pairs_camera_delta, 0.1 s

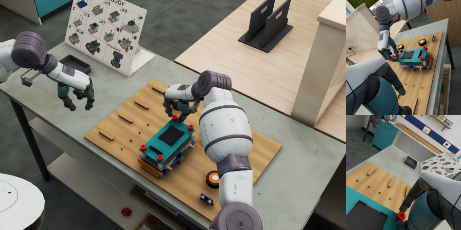R 7 0 1398, -8 64 76, -76 -54 37, 12, tips 22 33 153, 25 75 155, 9 56 87. L -309 -31 1292, -2 69 73, -99 7 -9, 14, tips 21 -34 153, 23 -82 155, 9 -55 93. Base. Camera 1905, 0 -69 -72

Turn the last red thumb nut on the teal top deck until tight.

R: position x=+0 y=+0 z=+0 grip=-7 thumb thumb_x=-15 thumb_y=+6 thumb_z=+0 index index_x=+13 index_y=-6 index_z=+0 middle middle_x=+0 middle_y=+0 middle_z=+0 | L: position x=+0 y=+0 z=+0 grip=+1 thumb thumb_x=+0 thumb_y=+0 thumb_z=+0 index index_x=+0 index_y=+0 index_z=+0 middle middle_x=+0 middle_y=+0 middle_z=+0 | base forward=+0 left=+0 turn_left=+0.0
